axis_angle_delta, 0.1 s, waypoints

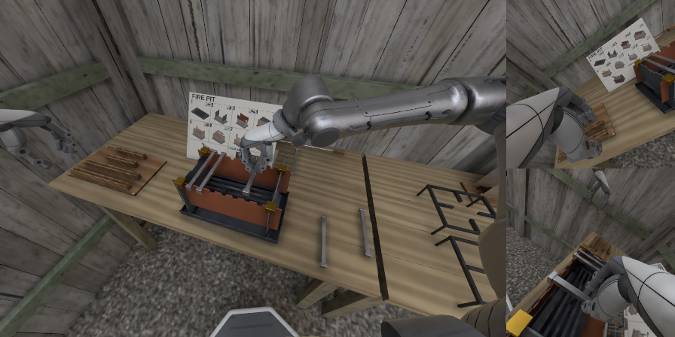R 494 -34 224, -7 2 -100, 35 94 -1, 6, tips 16 37 134, 24 60 136, 6 60 135, -11 60 131. L 497 454 299, 0 0 -100, -97 26 0, 40, tips 14 -23 134, 25 -78 135, 7 -79 136, -11 -79 131. Base. Camera 135 -3 599, 69 -5 -72, -7 -100 0

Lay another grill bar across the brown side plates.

right position: -0.2 0.4 -2.5; rotation: 0.91 -0.24 0.35 0.4; gripper: 0.0; thumb: -0.1 2.5 -1.0; index: -0.3 -1.6 -0.6; middle: 0.0 -0.7 -0.4; ring: 0.0 -0.1 -0.1
left position: 0.0 -0.1 0.0; rotation: -0.05 -0.02 -1.00 0.2; gripper: 3.9; thumb: 0.0 0.0 0.0; index: 0.0 0.1 0.0; middle: 0.0 0.0 0.0; ring: 0.0 0.1 0.0
base: 0.0 0.0 0.0
